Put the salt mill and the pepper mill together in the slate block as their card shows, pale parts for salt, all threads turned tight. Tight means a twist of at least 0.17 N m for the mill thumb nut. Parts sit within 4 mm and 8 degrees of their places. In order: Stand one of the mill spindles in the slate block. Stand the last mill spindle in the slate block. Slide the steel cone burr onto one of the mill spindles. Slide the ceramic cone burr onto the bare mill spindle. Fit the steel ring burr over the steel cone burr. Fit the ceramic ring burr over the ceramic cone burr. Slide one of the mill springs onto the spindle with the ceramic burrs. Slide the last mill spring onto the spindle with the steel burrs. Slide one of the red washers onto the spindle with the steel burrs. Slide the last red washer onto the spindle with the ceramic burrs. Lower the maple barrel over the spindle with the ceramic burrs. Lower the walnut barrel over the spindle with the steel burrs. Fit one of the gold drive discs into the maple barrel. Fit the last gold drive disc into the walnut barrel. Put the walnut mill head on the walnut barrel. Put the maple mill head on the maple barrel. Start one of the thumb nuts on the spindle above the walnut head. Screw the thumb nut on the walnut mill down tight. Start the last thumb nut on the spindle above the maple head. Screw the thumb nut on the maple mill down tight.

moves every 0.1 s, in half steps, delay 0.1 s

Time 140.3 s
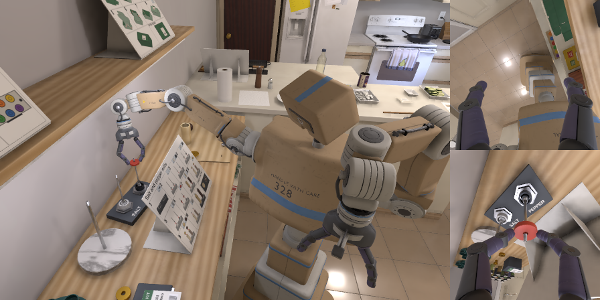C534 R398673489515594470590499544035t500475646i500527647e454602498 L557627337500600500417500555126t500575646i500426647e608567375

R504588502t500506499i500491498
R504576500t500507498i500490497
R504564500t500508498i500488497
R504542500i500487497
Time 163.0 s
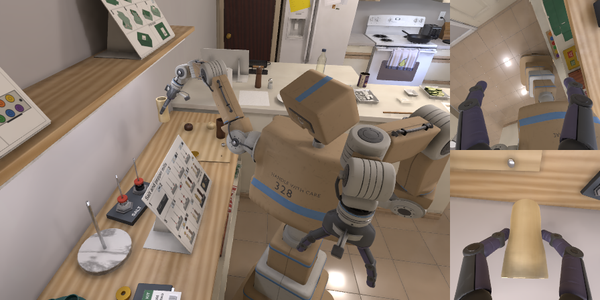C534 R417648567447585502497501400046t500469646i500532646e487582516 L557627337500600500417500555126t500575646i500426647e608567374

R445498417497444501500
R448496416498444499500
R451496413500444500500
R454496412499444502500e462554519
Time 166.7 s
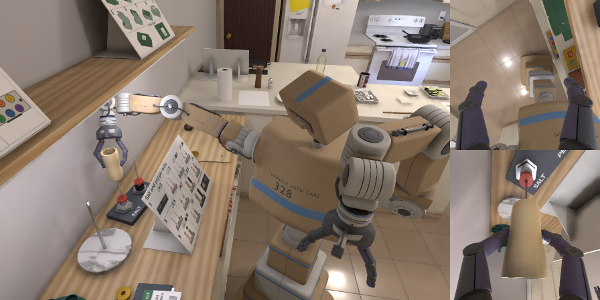C534 R389656462510584448598500519046t500469646i500532646e449610494 L557627337500600500417500555126t500575646i500426647e608567375

R506588502
R506584500
R506582502
R506574502
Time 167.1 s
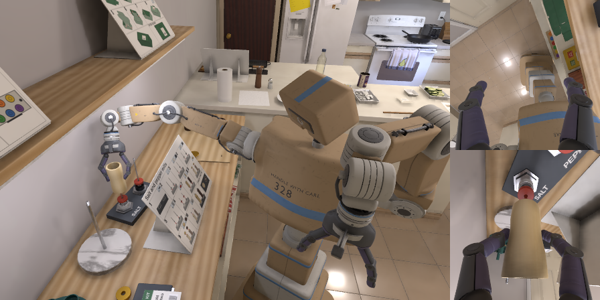C534 R389674462511585448598499519046t500469646i500532646e447615495 L557627337500600500417500555126t500575646i500426647e608567375

R506556502
R506540500
R504530500
R504528500
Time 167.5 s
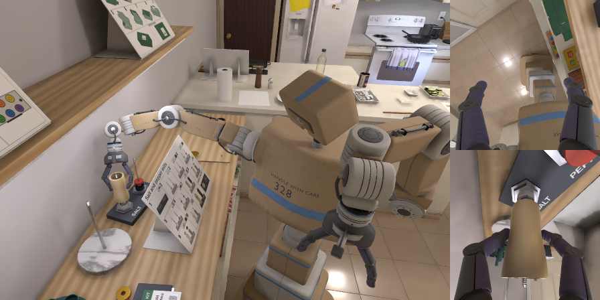C534 R389686462511585448598500519046t500469646i500532646e446620495 L557627337500600500417500555126t500575646i500426647e608567375

R506528502
R506528502
R506528500
R504524500
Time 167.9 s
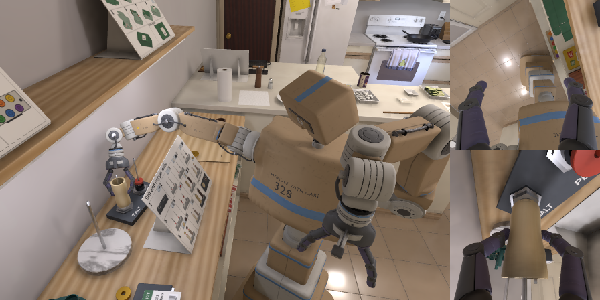C534 R388692462511585448598500519046t500469646i500532646e446623494 L557627337500600500417500555126t500575646i500426647e608567375

R504514500
hold
hold
Rt500517495i500474492
R506496500t500506499i500491499
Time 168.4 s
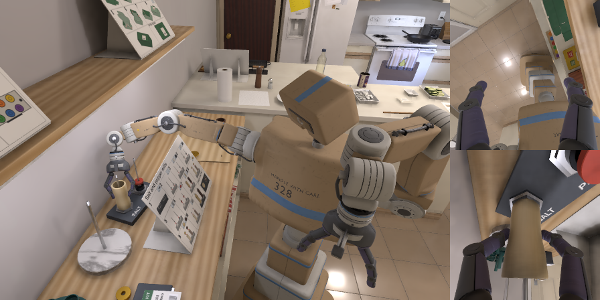C534 R388695462510585448598500519048t500468646i500533647e445625494 L557627337500600500417500555126t500575646i500426647e608567375

Rt500499500i500501500
R506494500t500497500i500503500
R506482500t500495500i500505500
R506464500t500486500i500513500
R506436500t500488500i500511500
R506412500t500492500i500507500e506474502
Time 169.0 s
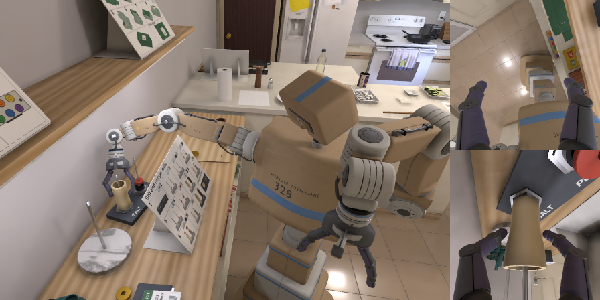C534 R388691462510585448598500519066t500458646i500541647e445623494 L557627337500600500417500555126t500575646i500426647e608567375

R507392499t500499500
R507386503
R510388519500502500500
R513406542500506500500
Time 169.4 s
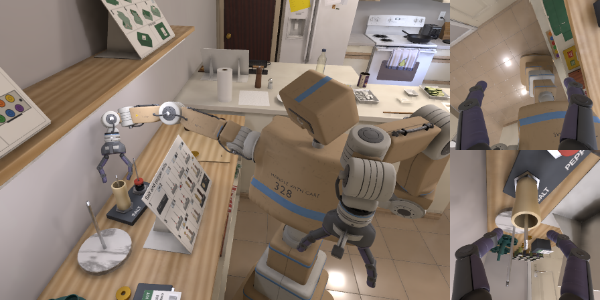C534 R388670463510585448598500519074t500454646i500545647e447616495 L557627337500600500417500555126t500575646i500426647e608567375

R517440574500518500500 L504498502
R521474601501530498500
R524494616501538498500e528514563
R524500616501542498500
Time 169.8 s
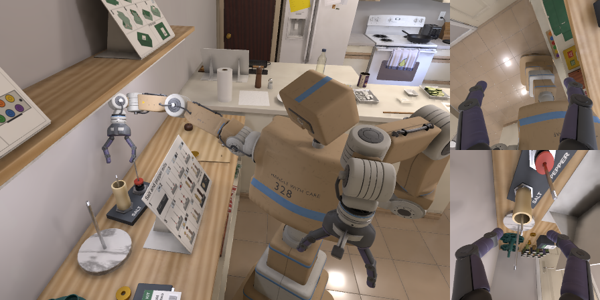C534 R390660479501585447600501503074t500455646i500545647e452612503 L557627337500600500417500555126t500575646i500426647e608567375

R525502618501548498500
R525500614501550498500
R524498611501552498500e542476541
R522498610501556498500e544456529
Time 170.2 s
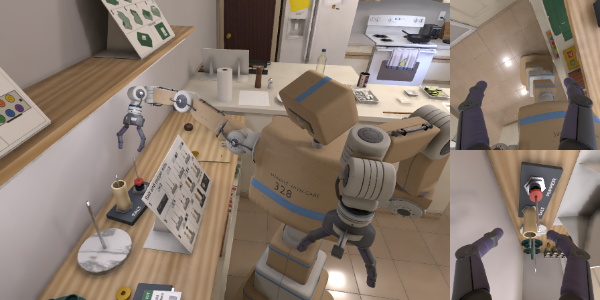C534 R394661502484584449595500470074t500455646i500545647e459613515 L557627337500600500416500555126t500575646i500426647e608567375

R522498610503558499500e544444518
R522498606502558501500
R520496601502558501500
R520496599503558499500
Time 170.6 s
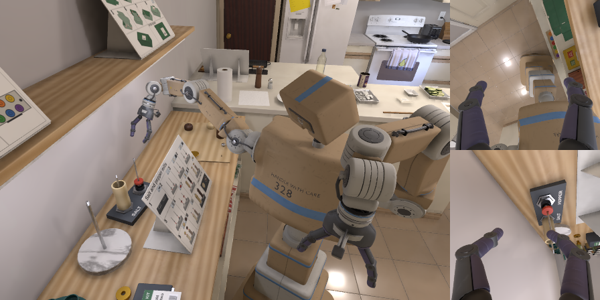C534 R397661525465584459575499434074t500455646i500545647e469603520 L557627337500600500417500555126t500575646i500426647e608567374

R523496593503558499500
R528496591503560499500
R536496588502558501500
R544496583502558501500
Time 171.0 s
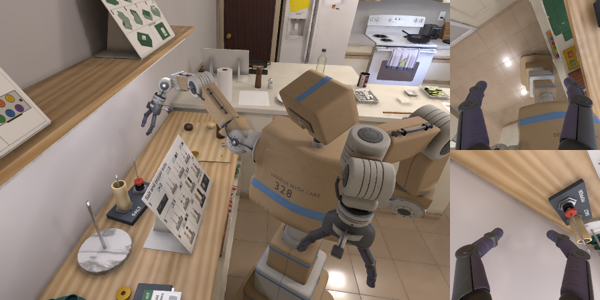C534 R401661544452585477543499410074t500455646i500545647e474596520 L557627337500600500417500555126t500575646i500426647e608567374

R550496579502558501500
R555496572503558499500e504468474
R562496564501558498500
R569498558500558500500
